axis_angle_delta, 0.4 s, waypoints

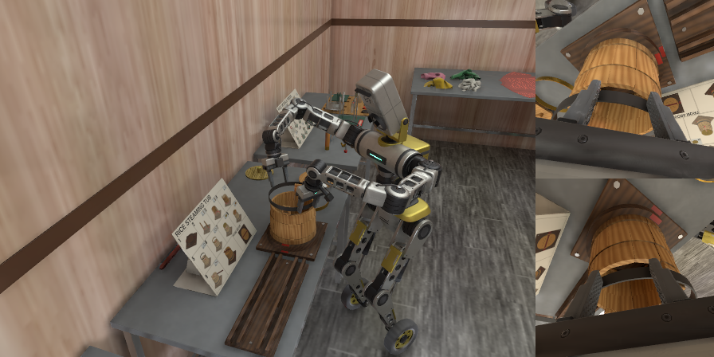R 474 -203 221, 0 31 -95, -100 1 0, 61. L 477 18 217, -1 -30 -95, 100 -1 0, 61. Base. Camera 1234 1122 1117, -41 -77 -50, -87 49 -4

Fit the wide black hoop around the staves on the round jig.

right position: -0.2 1.1 -1.9; rotation: 0.98 -0.18 0.00 1.8; gripper: 6.0
left position: -0.3 -1.2 -1.8; rotation: -0.99 -0.09 -0.11 2.2; gripper: 6.0
